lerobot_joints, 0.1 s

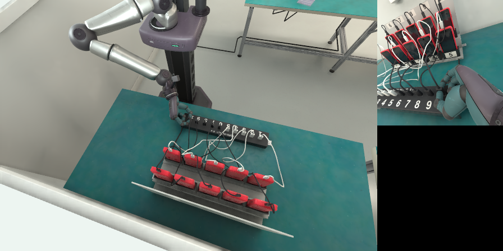R joints 42 96 48 125 -22 -46 -3, 434 235 44, 9 84 -54, 99 -14 -5, 0, tips 18 37 106, 19 55 109, 6 45 63, -11 43 55, -22 42 50. Torso joints 743. Base. Camera 796 372 754, -42 -18 -89, -28 96 -6
{"j1.pos": 42.0, "j2.pos": 95.8, "j3.pos": 47.6, "j4.pos": 124.6, "j5.pos": -21.6, "j6.pos": -45.8, "j7.pos": -3.2, "grip.pos": 0, "thumb_x.pos": 18.0, "thumb_y.pos": 36.8, "thumb_z.pos": 105.9, "index_x.pos": 18.6, "index_y.pos": 55.4, "index_z.pos": 108.6, "middle_x.pos": 6.4, "middle_y.pos": 45.1, "middle_z.pos": 62.6, "ring_x.pos": -10.7, "ring_y.pos": 42.9, "ring_z.pos": 55.4, "little_x.pos": -22.2, "little_y.pos": 42.4, "little_z.pos": 50.2, "t1.pos": 743.0, "forward.pos": 0.0, "left.pos": 0.0, "turn_left.pos": 0.0}

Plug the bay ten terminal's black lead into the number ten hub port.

{"j1.pos": 42.4, "j2.pos": 96.2, "j3.pos": 47.5, "j4.pos": 124.4, "j5.pos": -22.3, "j6.pos": -45.5, "j7.pos": -2.9, "grip.pos": 1, "thumb_x.pos": 18.5, "thumb_y.pos": 34.3, "thumb_z.pos": 105.9, "index_x.pos": 18.6, "index_y.pos": 57.5, "index_z.pos": 108.5, "middle_x.pos": 6.4, "middle_y.pos": 45.1, "middle_z.pos": 62.7, "ring_x.pos": -10.8, "ring_y.pos": 43.2, "ring_z.pos": 55.3, "little_x.pos": -21.6, "little_y.pos": 42.5, "little_z.pos": 50.3, "t1.pos": 743.1, "forward.pos": 0.1, "left.pos": 0.0, "turn_left.pos": 0.0}
